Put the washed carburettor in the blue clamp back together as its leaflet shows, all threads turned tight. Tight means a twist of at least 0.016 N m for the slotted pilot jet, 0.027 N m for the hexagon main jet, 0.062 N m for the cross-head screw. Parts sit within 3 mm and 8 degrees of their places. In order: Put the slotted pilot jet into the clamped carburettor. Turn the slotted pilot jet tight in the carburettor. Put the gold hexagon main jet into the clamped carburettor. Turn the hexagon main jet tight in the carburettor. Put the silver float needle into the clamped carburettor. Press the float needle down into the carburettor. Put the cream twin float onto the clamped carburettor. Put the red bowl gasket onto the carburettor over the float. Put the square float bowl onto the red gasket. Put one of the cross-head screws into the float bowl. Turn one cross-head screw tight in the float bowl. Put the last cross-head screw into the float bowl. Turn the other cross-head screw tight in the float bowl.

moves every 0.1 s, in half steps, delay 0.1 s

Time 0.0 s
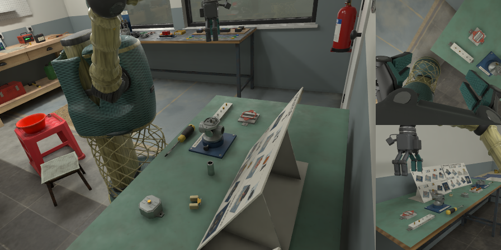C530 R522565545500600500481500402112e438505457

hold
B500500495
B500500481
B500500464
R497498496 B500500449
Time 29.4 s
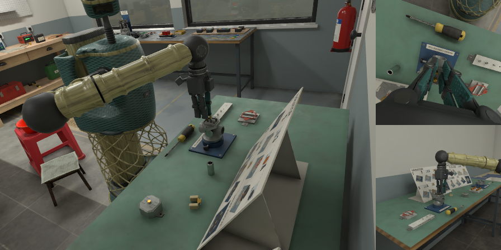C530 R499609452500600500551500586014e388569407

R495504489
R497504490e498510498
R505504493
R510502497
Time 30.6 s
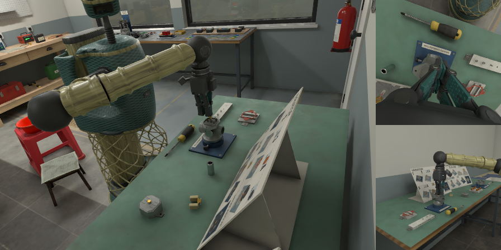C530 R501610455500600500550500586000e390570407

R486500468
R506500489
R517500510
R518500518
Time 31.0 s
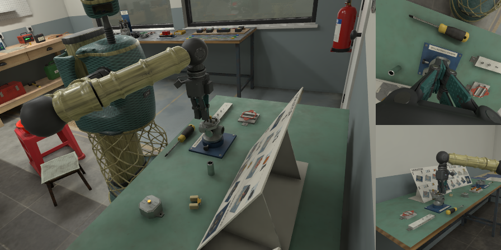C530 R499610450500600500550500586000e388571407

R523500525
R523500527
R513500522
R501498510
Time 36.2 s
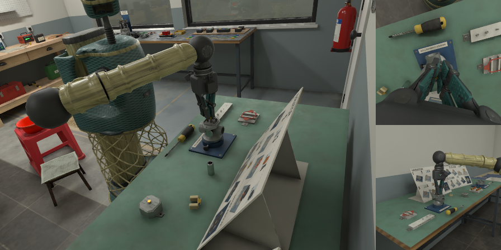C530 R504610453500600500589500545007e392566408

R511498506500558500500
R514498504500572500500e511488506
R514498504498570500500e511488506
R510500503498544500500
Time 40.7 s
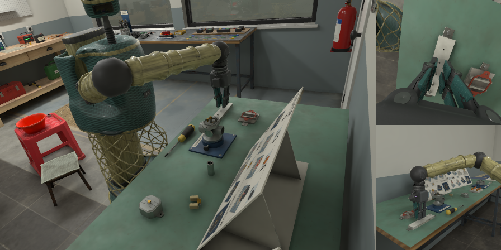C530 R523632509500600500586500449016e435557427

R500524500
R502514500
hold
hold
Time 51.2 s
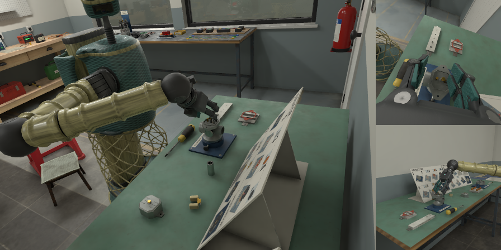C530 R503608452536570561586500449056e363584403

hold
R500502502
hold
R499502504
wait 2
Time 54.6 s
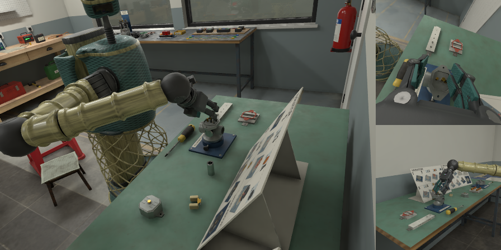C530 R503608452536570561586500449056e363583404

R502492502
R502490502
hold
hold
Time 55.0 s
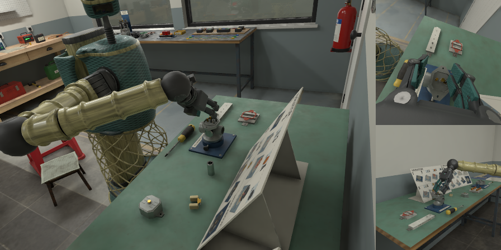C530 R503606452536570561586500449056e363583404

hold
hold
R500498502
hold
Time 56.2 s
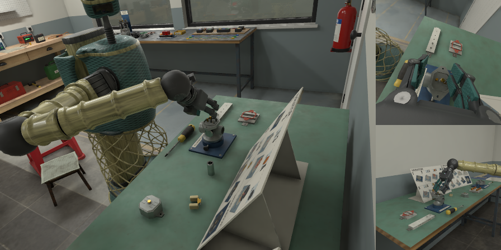C530 R503606452536570561586500449056e363583404

hold
R500488502498500500500
R500474500
R499462494496504503500
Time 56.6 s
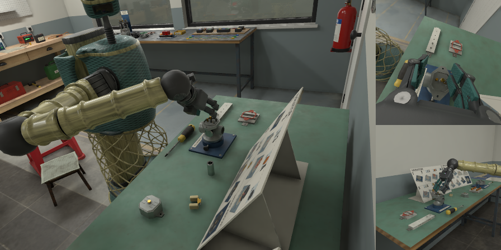C530 R503605452536571561586500449056e363582404

R496462483489508509496
R493474463476516517500e505470505
R490490440464526526500e511466506
R487498418457536537500
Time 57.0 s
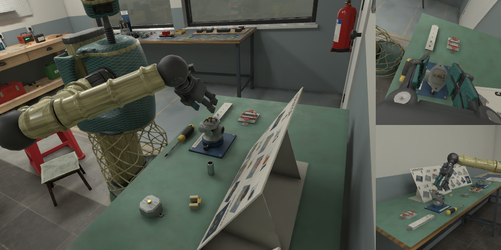C530 R502598444533583544579500439052e365576405

R485500401454544542500
R482506393460548541500
R476512390471548535500e521472507
R470518387482548526500e506490503
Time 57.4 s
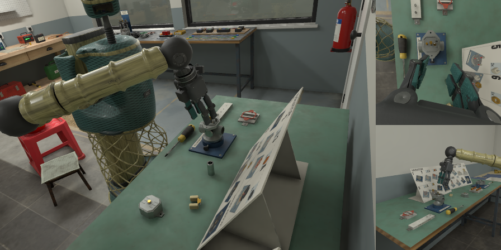C530 R498599425518597513558501419052e369567407

R470524387490548517500e494504499
R468524387492550513500e488508498
R468526389494550513500e492506499
R468528389496548512500e496508497
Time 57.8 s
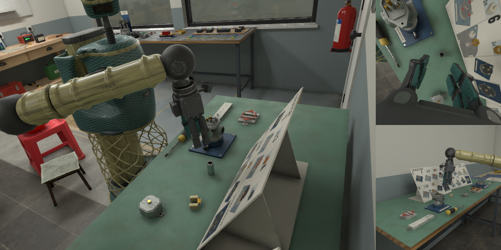C530 R492604400508600502525500403052e368568407

R469534395496546512500e503512496
R475552416499538510500
R483570441499526506500
R492582469497514504500
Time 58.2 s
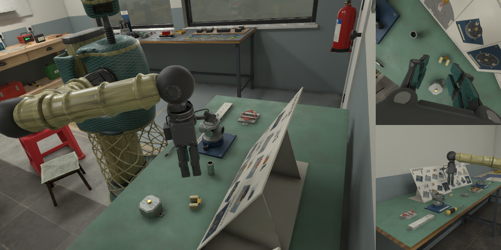C530 R486615378501600501493501400052e368571406

R495582489
R498562500
R500536502
R502516502
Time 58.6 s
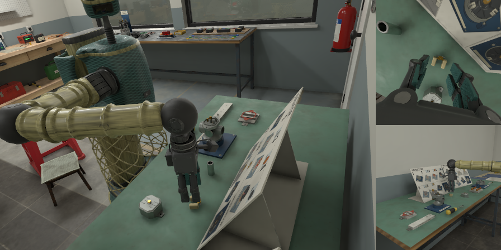C530 R485628377500600500491500400052e367574405

hold
hold
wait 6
R500496502
Re500508498
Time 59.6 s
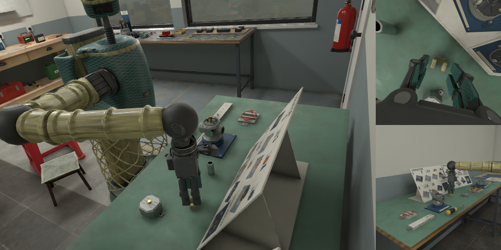C530 R485629377500600499491499400052e367574405

hold
hold
hold
R500514500
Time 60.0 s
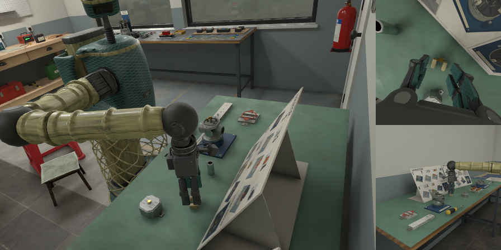C530 R485629377500600499491499400052e367575405

R502528498
R502532498
R502526500
R500514502
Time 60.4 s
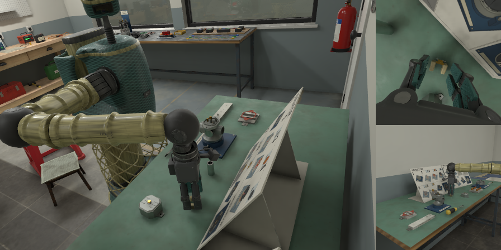C530 R485635376500600500491499400052e367577404

hold
hold
R500500502500500500487
hold
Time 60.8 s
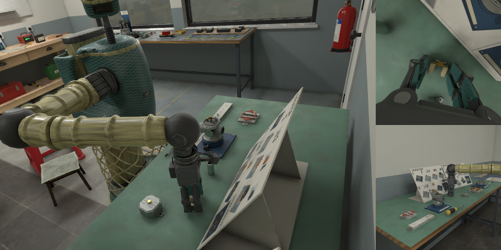C530 R485636376500600499491499400052e367577404

hold
hold
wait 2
R500484502
R500466502
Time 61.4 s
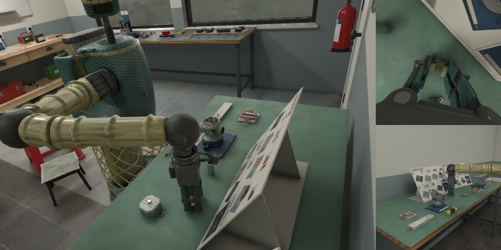C530 R485636376500600500491500400040e367577404

R500436502
R502412502e503478504
R503400510500502500500e507476505
R507400523500504500500
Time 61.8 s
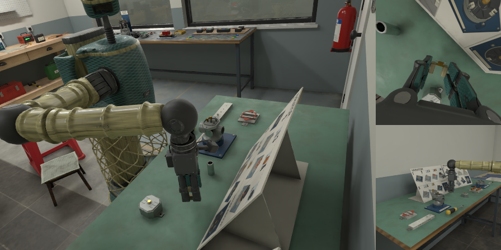C530 R485621376500600500491500400040e368572405

R516420550500510500500
R522446580500516500500
R529472605500522502500e515478506
R533484615500526502500e522482505
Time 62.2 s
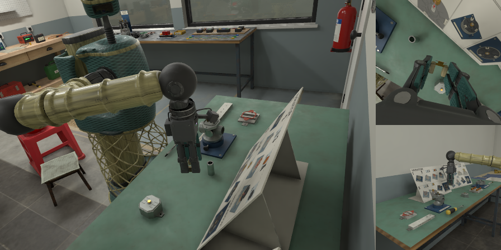C530 R489606389500600499482500402040e370565407

R535488622502526500500e526480505
R534488623502526500500e529474508
R534488623500524500500e537470511
R536490624502520500500e541472511
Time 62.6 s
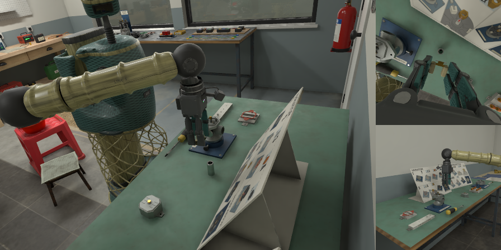C530 R496604415500600499463499407040e377560409

R536492622502518500500e547470514
R533492615502514500500e548466516
R529496601502510500500e545474514
R524500580502508500500e537482511
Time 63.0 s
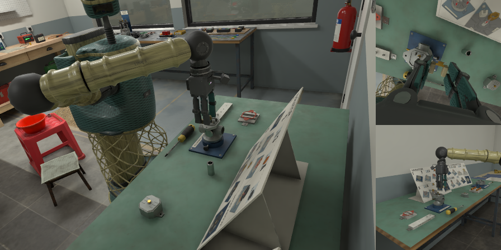C530 R503602441500600499452499412040e387553412

R514512546
R507522521502502498500
hold
R500506500
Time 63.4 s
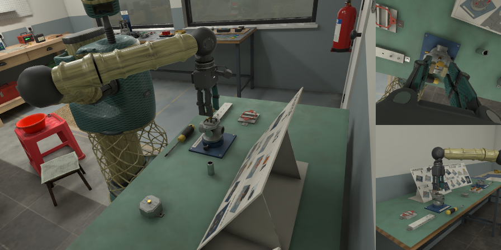C530 R506605449500600500449500414040e390553413

R500500502500500500500
R500500502
hold
hold
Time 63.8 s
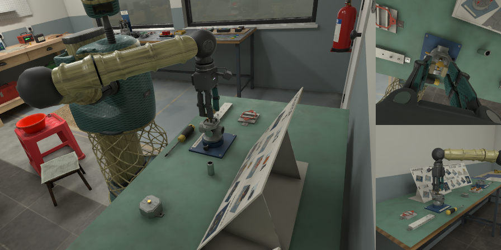C530 R506605449500600500449500414040e390553413

hold
hold
R500510498
R498520498
R500526498
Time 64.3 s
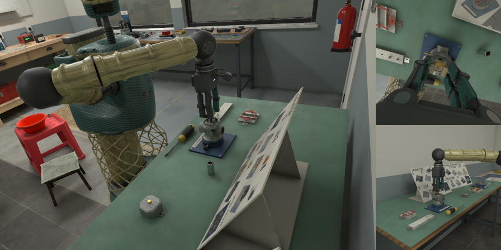C530 R506607449500600500449500414040e390553412

R500522500
R500518502
R500514502e503510496
hold
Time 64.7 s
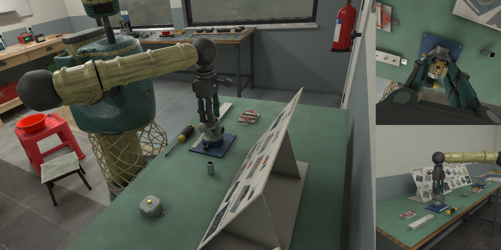C530 R505611449500600500449500414040e390555412

hold
hold
R500500502500500500524
hold
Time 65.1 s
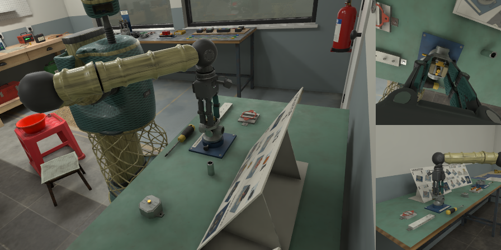C530 R505612449500600500449500414054e390555412

hold
hold
hold
hold
R500486500
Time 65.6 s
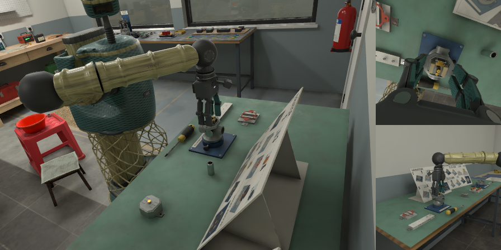C530 R505612449500600500449500414064e390555411

R502474502
R511468508
R524468515500500500534
R546480530e550484517
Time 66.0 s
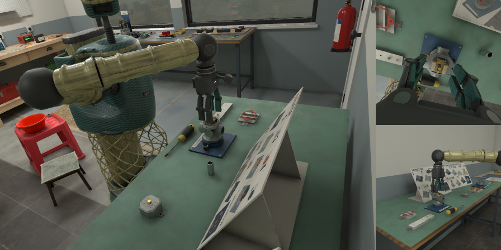C530 R509605451500600500449500414068e392552413

R567496543e574486522
R584508555e591484530
R593512563e600482537
R592518569498500500500e602490540
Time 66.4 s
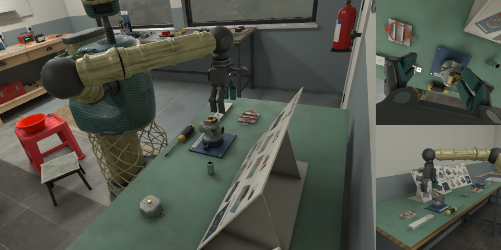C530 R525607461499600500449500414098e411549420

R589522572e597496541
R585526574e595500545
R583530573e591502546
R574542566e581512541
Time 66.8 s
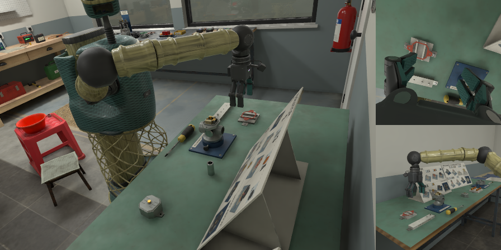C530 R543612477499600500449499414098e432548429

R561556554e568520533
R538570533e546528518
R520574517e526530503
R505560505e511526495
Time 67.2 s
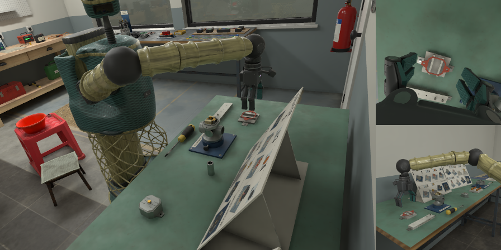C530 R553626485499600500449499414098e444553434

R500536500
R500516500
hold
hold
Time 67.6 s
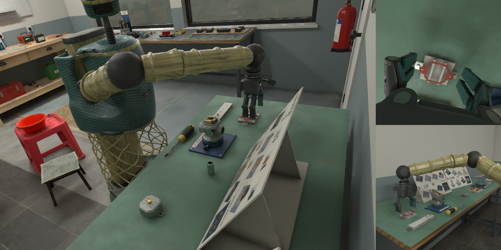C530 R553631485500600500449500414098e445555434

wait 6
R500500500
hold
hold
R496510499
R494520501
R496526501
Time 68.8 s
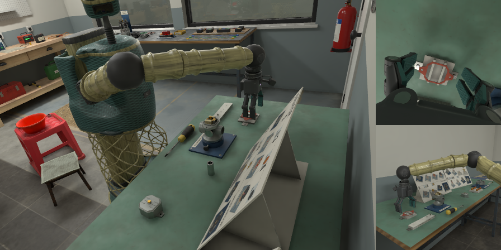C530 R552633485500600500449500414098e444556433

R498524502
R500514502
hold
hold
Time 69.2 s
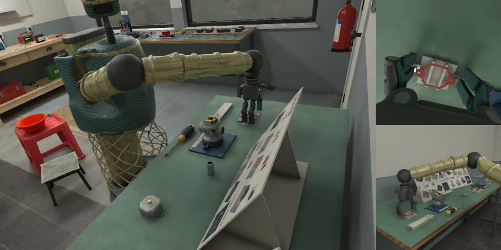C530 R552637485500600500449500414098e445557433

R500500500500500500492
hold
hold
hold
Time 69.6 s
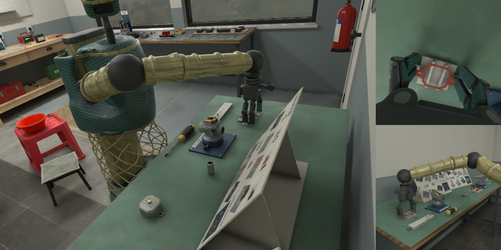C530 R552637485500600500449500414090e445557433

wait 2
R500486502e498500498
R498470500e494494497
R489452492e482482496
R478440481e471474492
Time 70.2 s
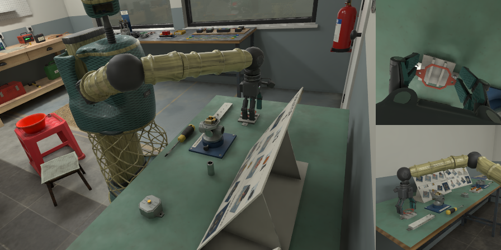C530 R551629484500600500449500414090e443555433

R459434462e447474477
R439434446e426478464
R428436434e412480460
R424438432e410484462
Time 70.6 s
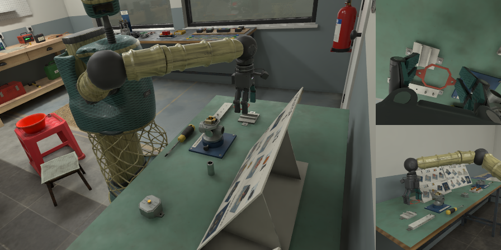C530 R539617474501600500449500414090e428550426

R421444429e408488464
R419454427e406498463
R415470424e404508463
R417482425e406516465
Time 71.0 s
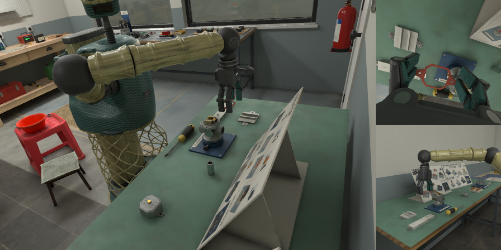C530 R522607458501600500449500414090e407550418

R428494436e419518471
R444502450500498502500
R469512472
R487520488
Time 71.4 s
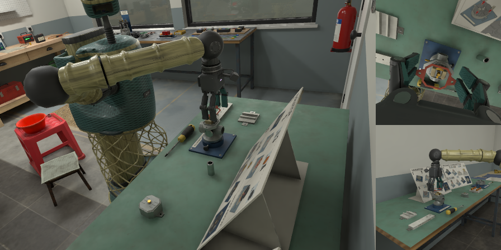C530 R510607447500600500450500413090e393553413

R498514498
R500504500
hold
hold
hold
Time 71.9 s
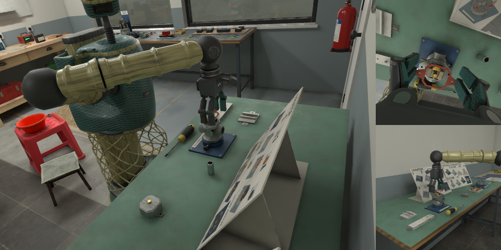C530 R509609446500600500450500413090e393554413

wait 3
R501508504500502500500
R503518506
R501526504
R500528502e501516494
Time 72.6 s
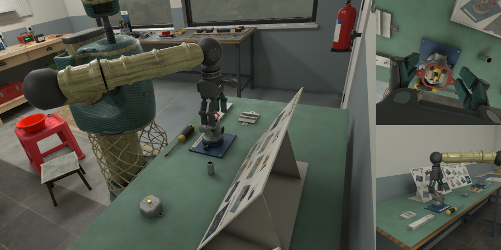C530 R510612447500600500449500414090e393554412

R500524502
R500516500
R500506500
hold
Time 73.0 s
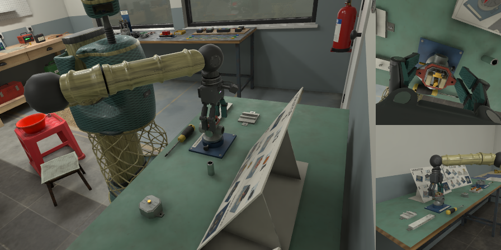C530 R510616447500600500449500414090e393556412

hold
R500500502500500500509
hold
hold
hold
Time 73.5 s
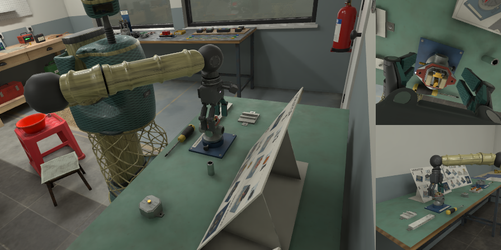C530 R509616447500600500449500414099e393556412

hold
hold
R502486500
R500472500
R494460497
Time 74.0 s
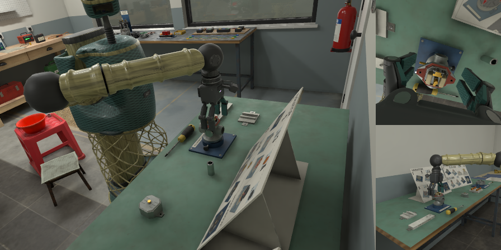C530 R510613446500600500449500414099e393555412

R485458488500502500477
R466472469e461508491
R446492449500502500500e440524484
R431504428500504500500e420532481
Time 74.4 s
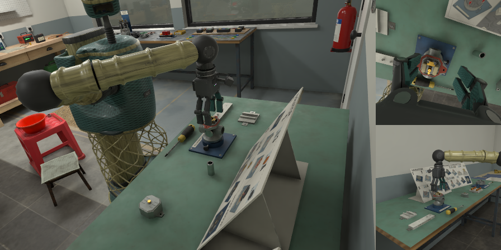C530 R503608440500600500448500415076e385556411

R422504417500506500500e412536482
R421502411e411536486
R423502407500504502500e416534491
R428500404500506502500e422536494
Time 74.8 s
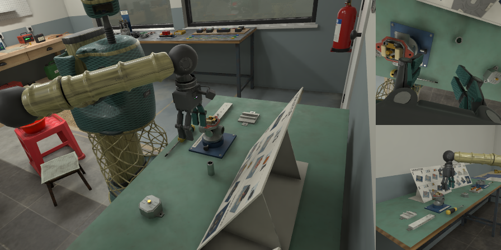C530 R484608418500600500445500417076e366564408

R430500404e430540495
R430500404500504500500
R428500402498504500500
R428498402498504502500
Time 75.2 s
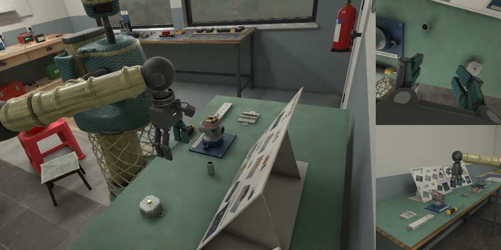C530 R470609399501600501442501418076e350572407

R432500404498506502500
R439512413e459532503
R445526424500504502500e466536502
R462548449
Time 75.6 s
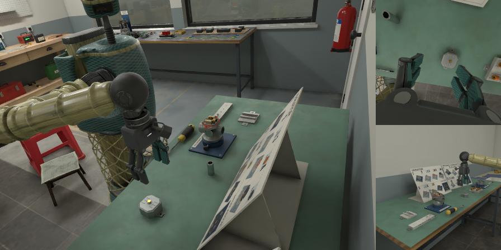C530 R455613378500600501439501421076e341580408

R481564473
R493556491
R500536500
R503514506
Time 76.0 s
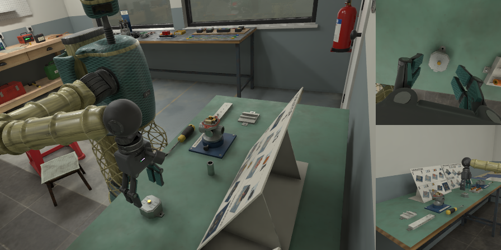C530 R453623375500600501439501421076e338583408

R503502506498500500500
hold
hold
hold
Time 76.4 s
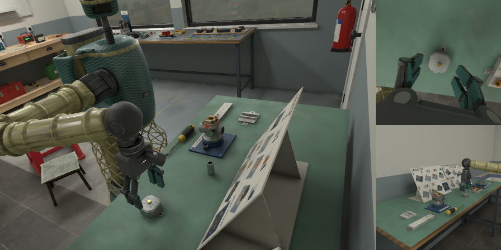C530 R453623376500600500439500421076e338583408

R500500502
hold
hold
hold
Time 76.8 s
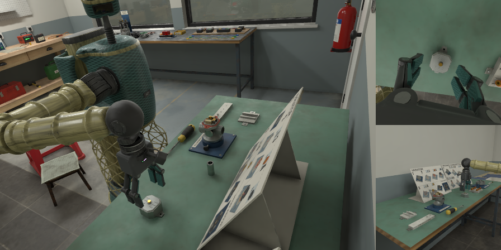C530 R454623376500600500439500420076e338584408

hold
R500510498
R501524496
R501538496
